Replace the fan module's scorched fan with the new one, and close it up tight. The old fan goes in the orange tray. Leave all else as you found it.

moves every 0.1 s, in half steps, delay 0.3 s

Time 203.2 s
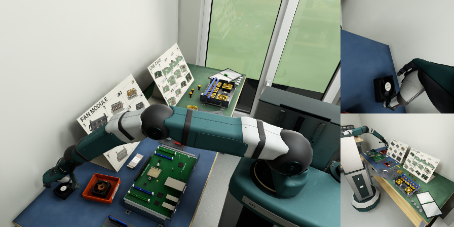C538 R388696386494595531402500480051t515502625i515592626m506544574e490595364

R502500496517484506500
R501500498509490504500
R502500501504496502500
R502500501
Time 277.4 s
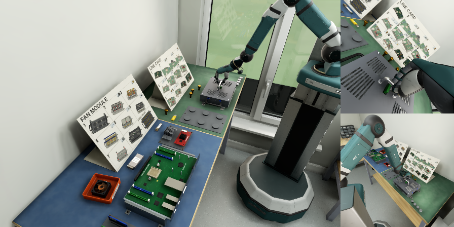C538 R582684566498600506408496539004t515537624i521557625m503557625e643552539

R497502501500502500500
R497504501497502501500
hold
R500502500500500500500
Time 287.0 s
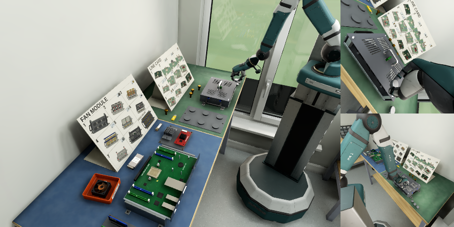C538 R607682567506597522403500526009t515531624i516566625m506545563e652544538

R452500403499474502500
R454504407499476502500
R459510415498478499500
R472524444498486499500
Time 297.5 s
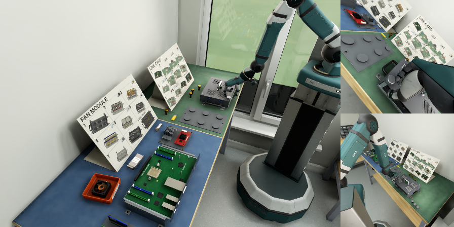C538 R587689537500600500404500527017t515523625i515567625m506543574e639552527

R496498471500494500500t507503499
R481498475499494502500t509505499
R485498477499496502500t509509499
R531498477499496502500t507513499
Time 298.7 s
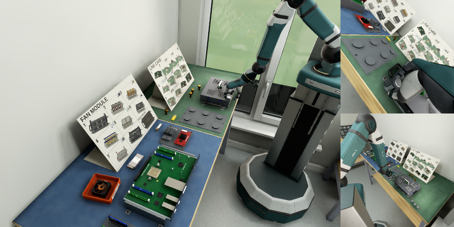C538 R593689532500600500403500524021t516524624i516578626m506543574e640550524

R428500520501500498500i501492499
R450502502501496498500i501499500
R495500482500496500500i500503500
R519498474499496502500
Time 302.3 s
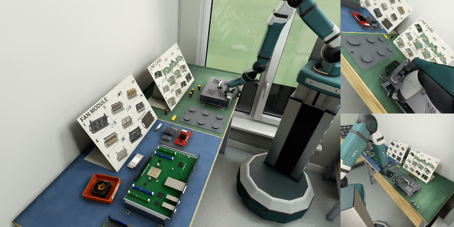C538 R595689535499600500404499526021t515524624i514575626m506543574e640550526

R488500483500494500500i500502500
R502498472500494500500
R496500471500494500500t507504500i500502500
R481500475499494502500t508505500
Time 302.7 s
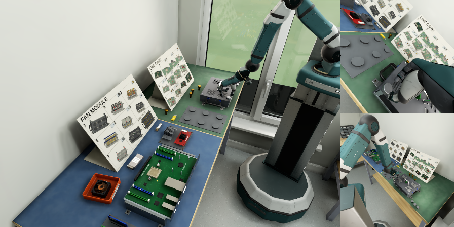C538 R586689536500600500403500525020t510521624i515568625m506543574e639552526

R482500478499496502500t509509500i500501500
R525498476499496502500t507513499
R570498479t504512498
R555498498500502500500t499503499
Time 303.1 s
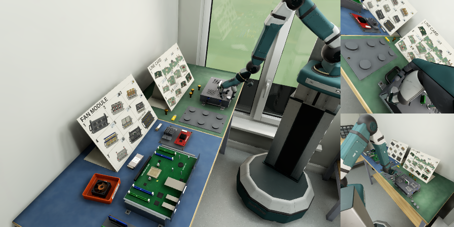C538 R585689530500600500402500520025t516517625i515570625m506543574e638552523

R514500518500506500500t497498500
R498502528500508500500t496496501
R506502534500508500500i499496500
R521502535501508498500i498494499
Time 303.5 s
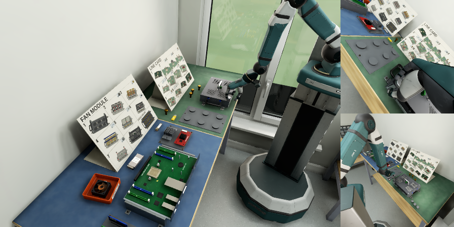C538 R593689529500600500402500521017t517527624i517573626m506543574e639550523

R520500528499508497500i499490499
R473500523i500488499
R429500523500500500500i501490499
R446502505i500498500
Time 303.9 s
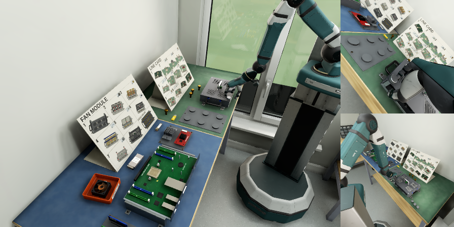C538 R595689535500600500404500526021t515523625i514574626m506543574e640550526

R488500483500496500500i500503500
R502498472502494501500
R496500471502494501500t507503500i500503500
R484500474500494500500t509505500
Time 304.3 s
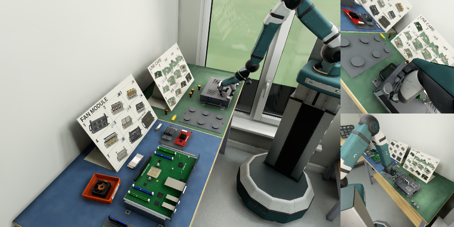C538 R586689536501600500403501525019t509521624i515567625m506543574e639552526

R482498478499494502500t511508499
R525498476t509512499
R570500479t504512498
R555500498500502500500t499503500
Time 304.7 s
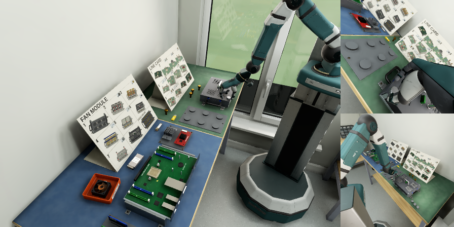C538 R585689530500600500402500520025t516516625i515570625m506543574e638552523

R514500518500506500500t496498500
R498500528499508497500
R506500534501508498500
R520500536500508500500i498496500
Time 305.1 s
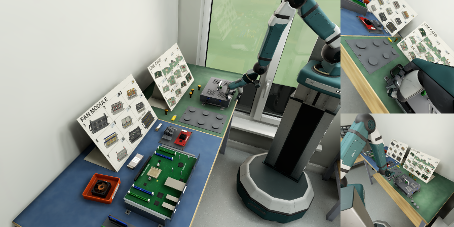C538 R593689528499600500402499521017t518526624i517572626m506543574e639550523

R521500535500508500500i498492499
R476500531i499487499
R430500524i500490498
R447502503500498500500i500498500
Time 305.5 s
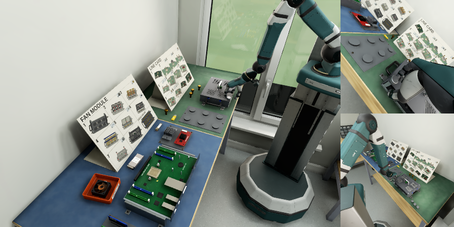C538 R595689535500600500403500526021t516524624i515576626m506543574e640550526

R488500483500496500500i500502500
R502498474500494500500t503503500
R496500471500494500500t506503501i500502500
R483500472500494500500t511503501
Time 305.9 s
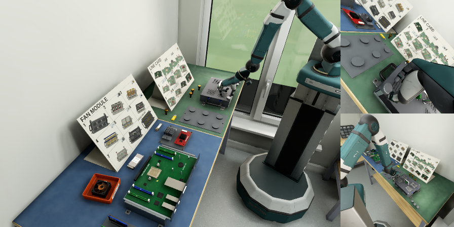C538 R586689536500600500403500525020t510521624i515568625m506543574e639552526

R483500476500496500500t517504501
R511500492499502502500t522508501
R537500507499506502500t523509502i500496500
R530498512500506500500t508506500
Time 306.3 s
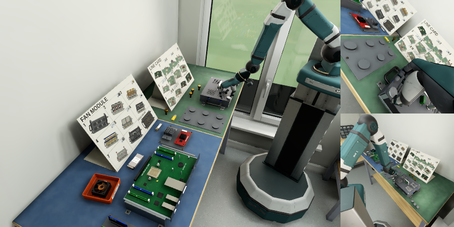C538 R585689531501600500402501520027t497515623i515570625m506543574e638552523

R514500511500504500500t498499500i500496500
Ri500495500
hold
R502500501t499502500i500499500
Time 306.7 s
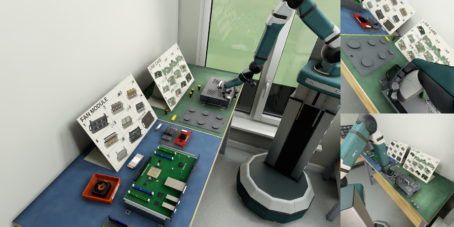C538 R590689532500600500403500523018t517522624i515566625m506543574e639551524

Rt500507499i501495498m500500499
R502500501t501512498i502491497m500500497
Rt501513497i502488496
Rm500500497
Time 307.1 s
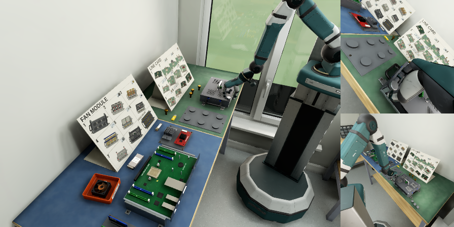C538 R590689533500600500403500523016t515523624i515565626m506544574e639551524

Rt500509498i501487497m500500497
Rm500500497
Rm500500497
Rm500500497
Ri502488496m500500497
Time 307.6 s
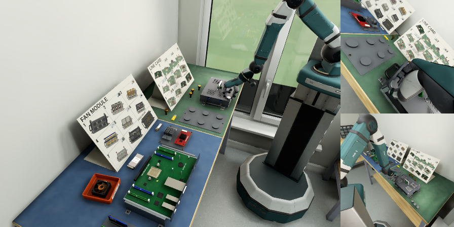C538 R590689533500600500403500523010t516529624i516564625m507544570e639551525

Rt501512497m500500501
Rt500500499i500500499m500500503
Rt500495500i500505500m500500505
Rt496495500i504504500
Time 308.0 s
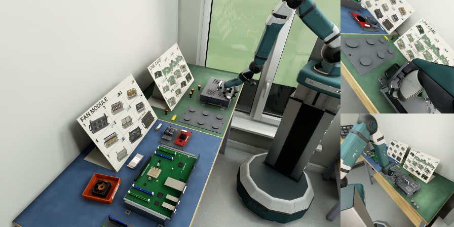C538 R589689533500600500403500523010t516528624i515563625m507544566e639551525

Rt490498500i509500500m500500503
Rt486504500i514495500m500500502
Rt486507500i512493500m500500502
Rt494509500i506492500
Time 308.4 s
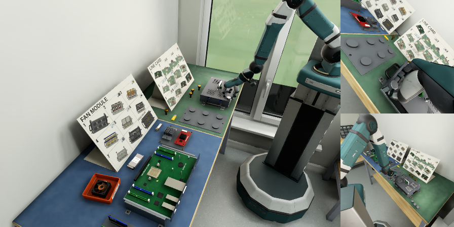C538 R590689533500600500403500523016t514525624i518568625m507544571e639551525

Rt503511499i498490498m500501502
Rt510514498i493486496
Rt512509499
Ri494490497
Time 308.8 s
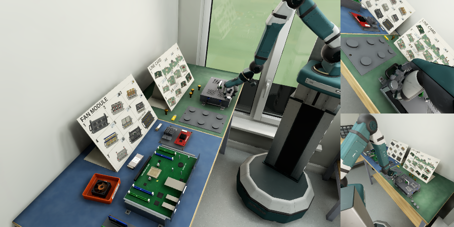C538 R590689533500600500403500523005t500532624i531560625m507544573e639551525

Rt511507499i494490496
Rt511507498i493490496
Rt512508497i493490495
Rt514509497m500500501
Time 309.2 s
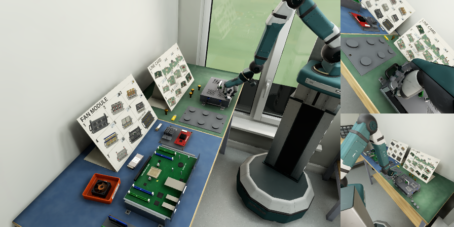C538 R590689533500600500403500523001t503535623i528558626m507545575e639551524

Rt515509497i494489495
Rt516510497i495489496
Ri495488496
Rt512497501i495502500
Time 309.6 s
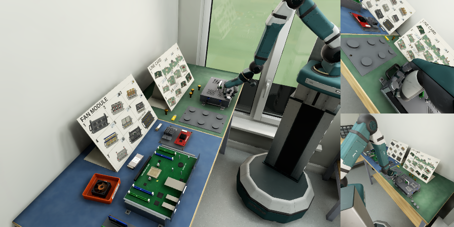C538 R589689532500600500403500523004t503533622i522560625m507544575e639551524

Rt512495501i497504500
Rt510494501i498506500
Rt501496500i501503500
Rt493498500i507501500
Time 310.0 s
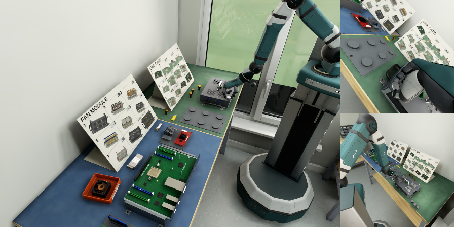C538 R589689532500600500403500523012t512528623i516565626m507545575e639551524

Rt487503500i512497500
Rt486506500i514494500
Rt491508500i509493500
Rt499510500i501491499
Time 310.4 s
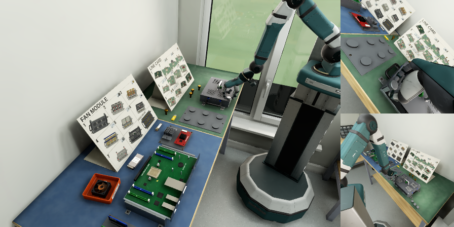C538 R590689533500600500403500523016t509525624i522567626m507545575e639551525

Rt507513499i494487497
Rt510514498i492485495
Rt511507499i494489496
hold
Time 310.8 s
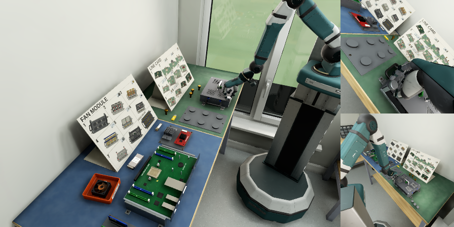C538 R590689533500600500403500523001t502535624i529558625m507545575e639551525

Rt511506499i494490496
Rt512507498
Rt513507497i493490495
Rt515508497i494489495
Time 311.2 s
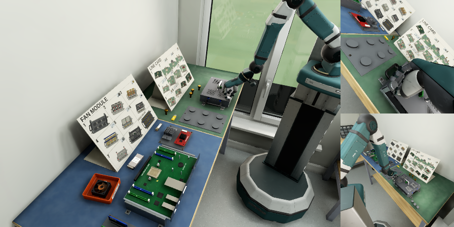C538 R589689533500600500403500523001t503536623i527558626m507545575e639551524

Rt516509497i494489495
Ri495488495
Rt517511497
Rt511509498i498490497
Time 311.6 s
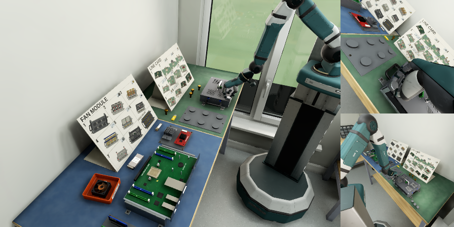C538 R589689532500600500403500523005t503533622i521560625m507545575e639551524

Rt511501500i498498499
Rt511494501i498506500
Rt510494501i498506500
hold
